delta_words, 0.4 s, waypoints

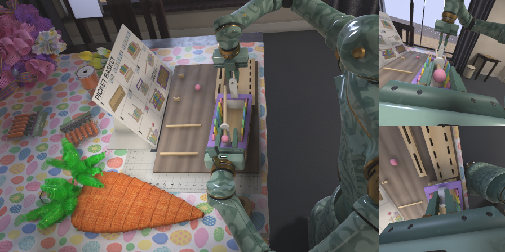R 14 846 948, 2 100 3, 99 -1 -16, 14. L -22 851 712, 15 -1 99, 99 -1 -15, 37. Base. Camera 1011, -12 74 66, 99 16 0

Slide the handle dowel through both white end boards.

R left 1 near 7 tipnear 1 ccw 1 open 1 L right 8 up 1 away 9 tipaway 1 cw 2 close 1 B500500500
